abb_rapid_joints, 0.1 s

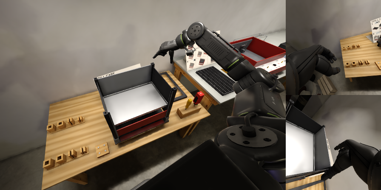R joints 48 69 -32 84 101 -64 -49, 562 -407 530, 26 2 -97, 64 74 19, 60, tips 12 -11 103, 13 88 104, 5 37 62, -9 34 56, -18 33 51. L joints -40 53 51 123 74 -67 24, 373 440 458, 9 -34 -94, -97 -25 0, 23, tips 13 -21 104, 18 -57 105, 3 -56 105, -10 -58 102, -23 -59 92. Torso joints 858. Base. Head -29 49. Camera 121 -36 885, 57 -32 -75, -49 -87 0
T_ROB_R: MoveAbsJ [47.9,69.2,-32.0,84.1,100.7,-64.4,-48.6], vmax, fine, tool0;
T_ROB_R: g_MoveTo 60.2;
T_ROB_R: Set_thumb [12.4,-10.7,103.2];
T_ROB_R: Set_index [13.0,87.6,104.3];
T_ROB_R: Set_middle [5.1,36.5,62.3];
T_ROB_R: Set_ring [-8.6,33.6,55.9];
T_ROB_R: Set_little [-17.9,32.6,50.5];
T_ROB_L: MoveAbsJ [-39.7,53.2,51.1,122.8,74.1,-67.2,23.7], vmax, fine, tool0;
T_ROB_L: g_MoveTo 22.5;
T_ROB_L: Set_thumb [13.1,-21.4,104.5];
T_ROB_L: Set_index [17.9,-56.8,105.4];
T_ROB_L: Set_middle [3.4,-56.4,104.9];
T_ROB_L: Set_ring [-10.0,-57.6,102.3];
T_ROB_L: Set_little [-22.8,-58.8,91.9];
Set_torso [857.6];
Set_base [0.0,0.0,0.0];
Set_head [-29.3,48.7];

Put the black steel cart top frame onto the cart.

T_ROB_R: MoveAbsJ [47.9,69.2,-32.0,84.0,100.8,-64.4,-48.7], vmax, fine, tool0;
T_ROB_R: g_MoveTo 59.9;
T_ROB_R: Set_thumb [12.5,-10.0,103.4];
T_ROB_R: Set_index [13.3,88.6,103.9];
T_ROB_R: Set_middle [4.9,36.3,62.4];
T_ROB_R: Set_ring [-8.7,33.4,55.8];
T_ROB_R: Set_little [-17.2,32.6,50.3];
T_ROB_L: MoveAbsJ [-39.7,53.2,51.1,122.9,74.0,-67.2,23.9], vmax, fine, tool0;
T_ROB_L: g_MoveTo 22.4;
T_ROB_L: Set_thumb [13.1,-21.5,104.5];
T_ROB_L: Set_index [17.9,-57.1,105.4];
Set_base [-3.3,-44.5,2.8];
